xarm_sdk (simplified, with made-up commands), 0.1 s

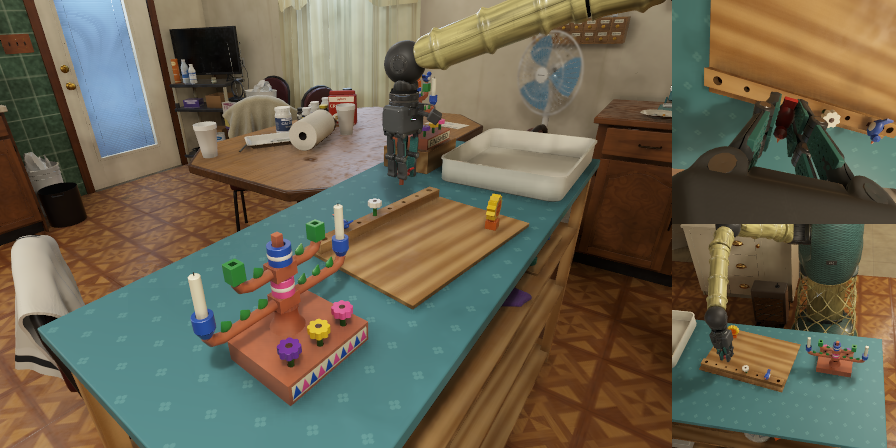R 906 -472 123, 0 0 -100, 23 97 1, 19. Camera 503 370 436, 52 -73 -44, -83 -56 -5
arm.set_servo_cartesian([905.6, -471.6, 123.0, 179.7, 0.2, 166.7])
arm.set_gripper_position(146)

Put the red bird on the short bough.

arm.set_servo_cartesian([902.6, -427.9, 152.8, 179.7, -0.1, 170.8])
arm.set_gripper_position(111)
